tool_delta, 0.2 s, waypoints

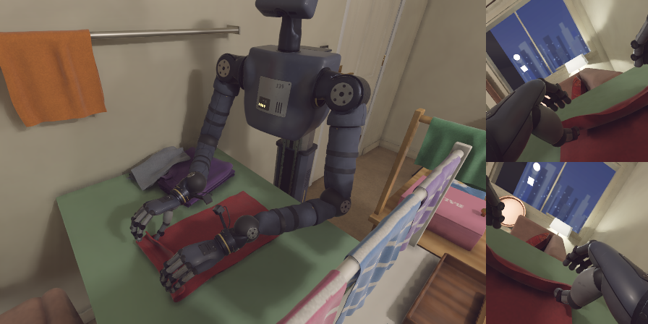R -267 596 526, -36 77 -53, -60 -63 -50, 44, tips 15 18 124, 21 76 125, 4 76 125, -13 77 122, -28 79 109. L -159 596 396, -59 77 -26, 59 63 51, 44, tips 15 -17 124, 21 -76 125, 4 -76 125, -13 -77 122, -27 -79 110. Base. Camera 1441, 1 53 85, 100 -3 0

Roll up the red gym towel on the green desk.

R500503500500500500506t500497500i500502500m500502500r500502500l500502500 L499499500498499500506t500504500i500498500m500497500r500498500l500498500 B500500500
